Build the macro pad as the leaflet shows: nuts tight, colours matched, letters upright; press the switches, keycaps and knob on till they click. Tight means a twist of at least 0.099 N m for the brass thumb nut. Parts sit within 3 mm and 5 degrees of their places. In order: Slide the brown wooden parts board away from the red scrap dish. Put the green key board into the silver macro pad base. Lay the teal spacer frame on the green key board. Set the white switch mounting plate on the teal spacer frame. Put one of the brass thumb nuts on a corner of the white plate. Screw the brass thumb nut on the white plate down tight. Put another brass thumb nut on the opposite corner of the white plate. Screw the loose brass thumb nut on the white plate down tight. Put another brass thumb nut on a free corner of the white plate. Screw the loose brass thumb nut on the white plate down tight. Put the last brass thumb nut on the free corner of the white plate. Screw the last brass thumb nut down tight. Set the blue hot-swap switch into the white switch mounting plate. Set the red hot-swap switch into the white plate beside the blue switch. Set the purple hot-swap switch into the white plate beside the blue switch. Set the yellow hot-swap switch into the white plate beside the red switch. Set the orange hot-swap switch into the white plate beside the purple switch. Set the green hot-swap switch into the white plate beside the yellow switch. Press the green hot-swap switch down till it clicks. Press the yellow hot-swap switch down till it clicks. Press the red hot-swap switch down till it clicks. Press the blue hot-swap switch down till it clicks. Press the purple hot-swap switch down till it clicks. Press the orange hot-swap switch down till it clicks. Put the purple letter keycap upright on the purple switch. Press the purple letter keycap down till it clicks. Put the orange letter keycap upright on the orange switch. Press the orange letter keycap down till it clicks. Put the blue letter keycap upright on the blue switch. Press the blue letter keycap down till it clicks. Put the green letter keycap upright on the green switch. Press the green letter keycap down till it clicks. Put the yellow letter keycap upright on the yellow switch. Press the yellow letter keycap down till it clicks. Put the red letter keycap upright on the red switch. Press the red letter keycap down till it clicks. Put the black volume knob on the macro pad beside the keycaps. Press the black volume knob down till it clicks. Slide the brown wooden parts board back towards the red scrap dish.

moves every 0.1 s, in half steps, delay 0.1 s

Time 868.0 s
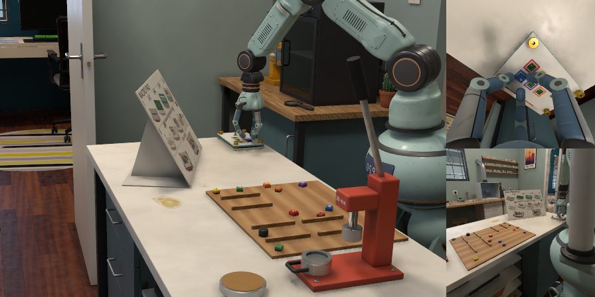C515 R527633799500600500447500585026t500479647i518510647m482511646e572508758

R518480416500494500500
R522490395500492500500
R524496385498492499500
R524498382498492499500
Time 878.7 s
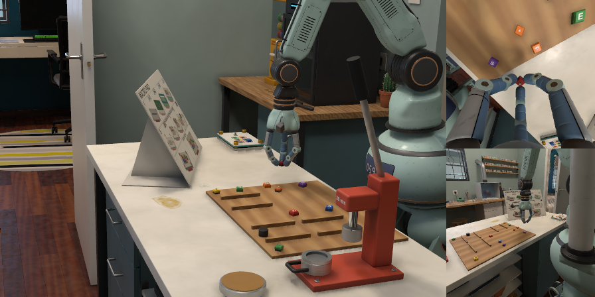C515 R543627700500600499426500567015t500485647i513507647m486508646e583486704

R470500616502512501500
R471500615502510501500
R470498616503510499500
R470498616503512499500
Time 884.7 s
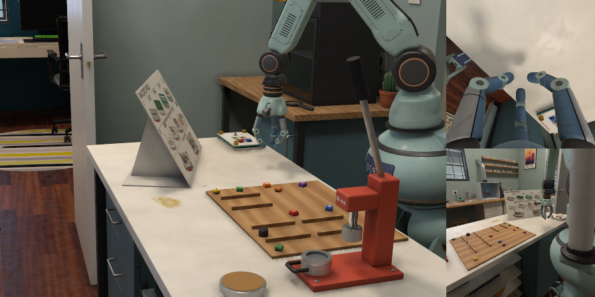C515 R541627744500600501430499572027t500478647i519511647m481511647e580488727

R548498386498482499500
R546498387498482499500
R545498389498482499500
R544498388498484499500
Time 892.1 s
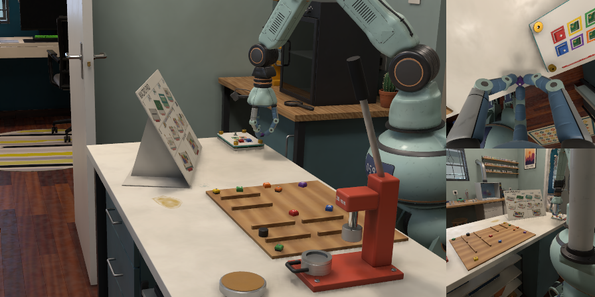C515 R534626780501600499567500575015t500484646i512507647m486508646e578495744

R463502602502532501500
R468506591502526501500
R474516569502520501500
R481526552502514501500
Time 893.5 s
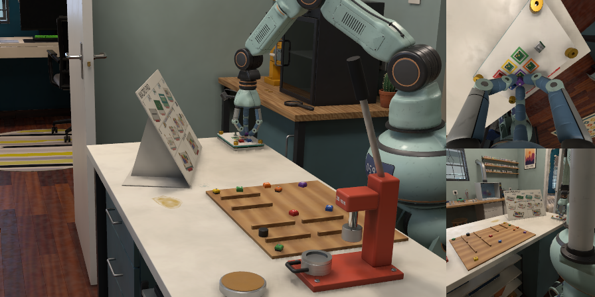C515 R524633807500600500585500552015t500484646i512507647m486508646e571512762

R501512503500490500500
R501514503
R500512500
R498508499
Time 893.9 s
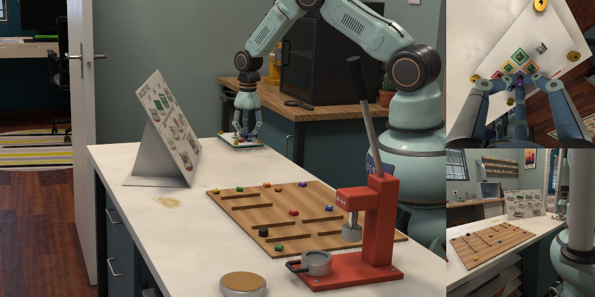C515 R524635807500600500583500556015t500484646i512507647m486508646e571514762

R500506500i497499499m505497498
hold
hold
hold
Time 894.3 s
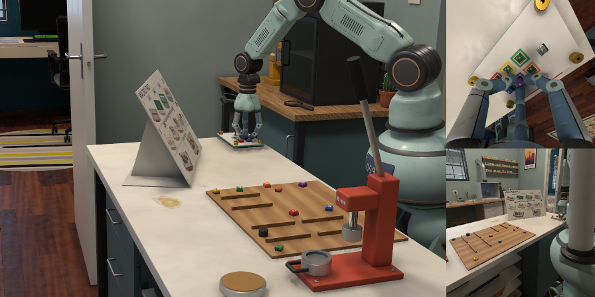C515 R524636807500600500583500556015t500485646i512507647m486508647e571514763

hold
R500500500500498500500
Rt500502499m504498498
Rt500501500i499499500m501499500
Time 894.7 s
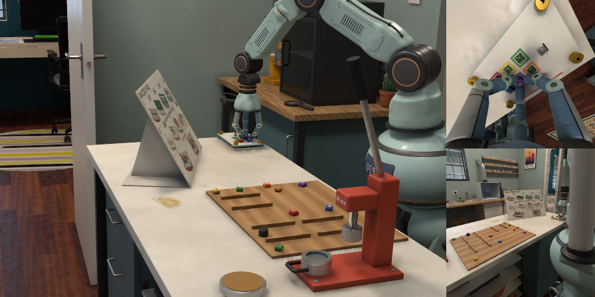C515 R524636807500600500583500556015t500485646i512508647m486508647e571514763

Rt500499500i501501500m499501500
Rt500497500i503502500m497502500
hold
Rt500498500
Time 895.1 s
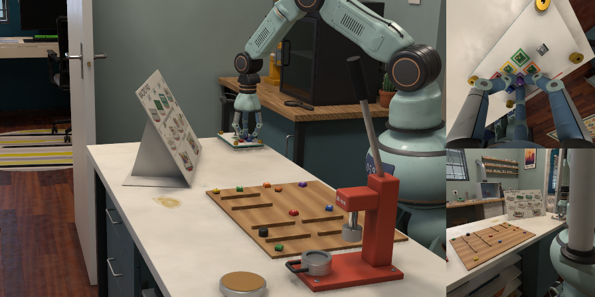C515 R524636807500600500583500556018t500483647i513508647m484509647e571514763

Ri503501500
hold
Ri502501500
hold
hold
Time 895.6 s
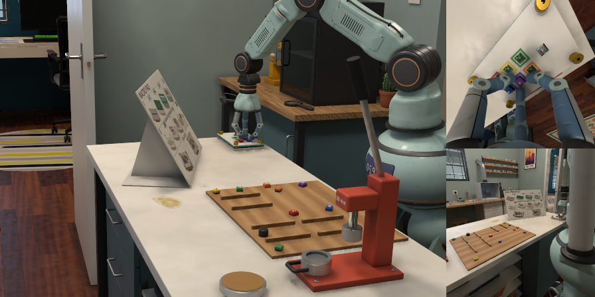C515 R524636807500600500583500556023t500481647i517510647m483510647e571514763

R500492500
R499482497t500497500i502501500m498501500
R499468490
R496460476
R490466446
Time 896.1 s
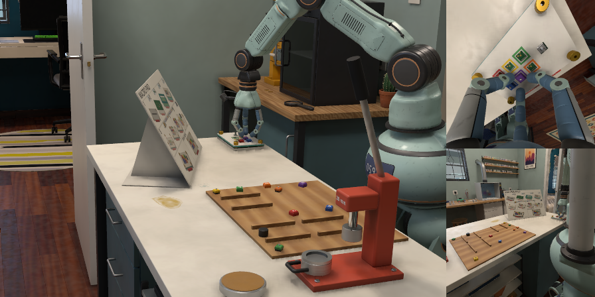C515 R524633806500600500582500557026t500479647i518511647m482510647e572512761

R483480413500498500500
R478490391
R478496383500498500500
R477498381498496499500
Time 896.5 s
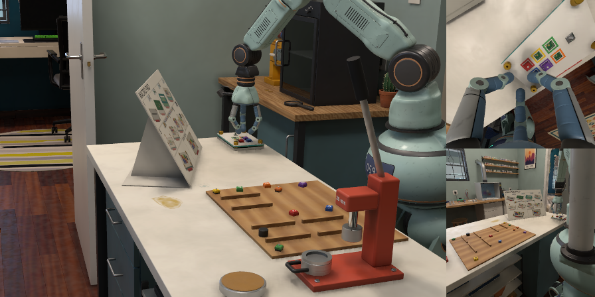C515 R521627789499600500582500557028t500478647i519511647m481511647e571504751

R476498378498496499500
R476498378500496500500
R478498379500496500500
R477498381498496499500
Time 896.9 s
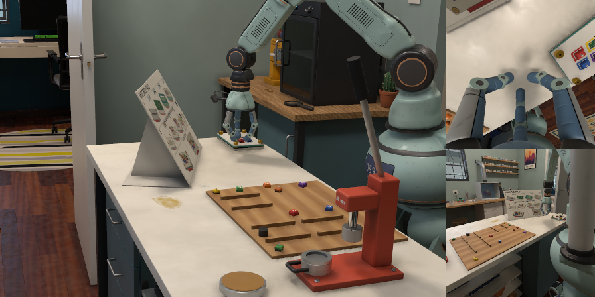C515 R516627762500600501580500559028t500478647i519511647m481511647e569500737

R476498378498496499500
R476498378498496499500
R477498381499496502500
R477498381499494502500
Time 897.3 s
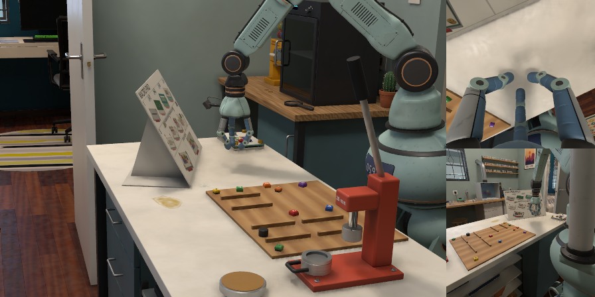C515 R511627736500600501579499562028t500478647i519511647m481511647e568499723

R476498378
R476500378498496499500
R475500379498496499500
R476498382499496502500
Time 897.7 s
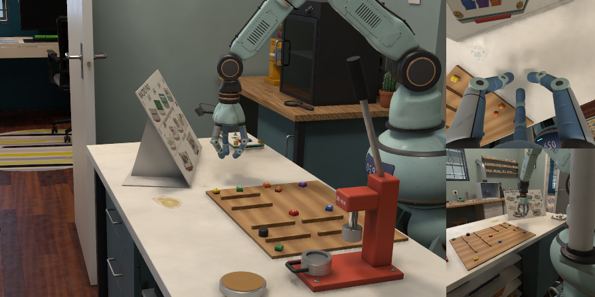C515 R506626709500600501576499565028t500478647i519511647m481511647e566501710

R477498381499496502500
R477500388
R482504403498498499500
R484516421
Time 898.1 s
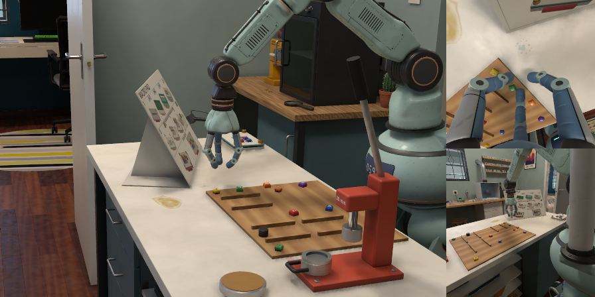C515 R501626684500600501575500566028t500478647i519511647m481511647e564505698

R488528445
R493532470
R498528489
R499518497
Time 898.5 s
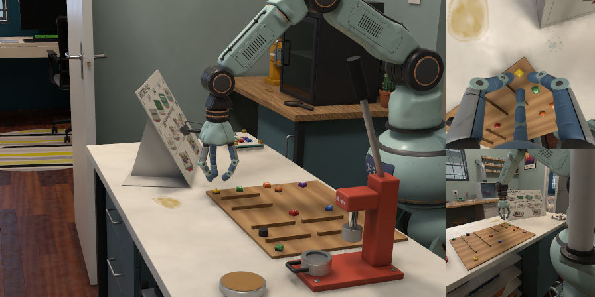C515 R498631671501600500574499567028t500478647i519511647m481511647e561512692

hold
hold
hold
hold
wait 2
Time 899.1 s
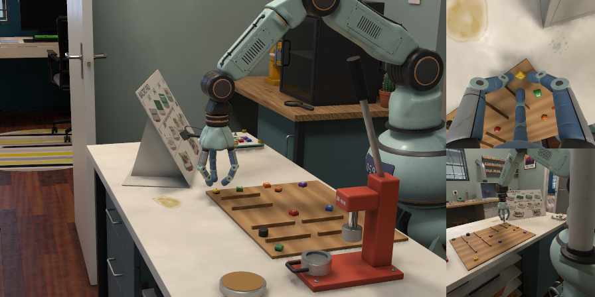C515 R498633671500600500574500567028t500478647i519511647m481511647e561513691

R502510501500498500500
R504522500
R503526499
R500520500
R500514500
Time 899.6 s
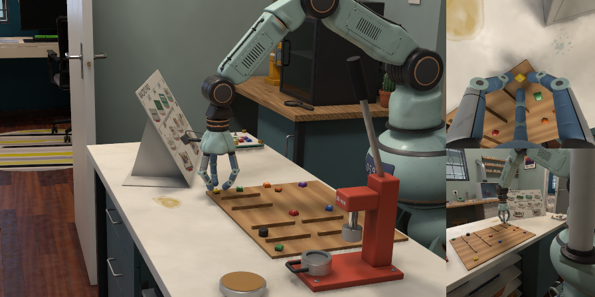C515 R499637671500600500574500568028t500478647i519511647m481511647e560515691

R500510500
R500506500
hold
Rt500505500i495497500m505498500
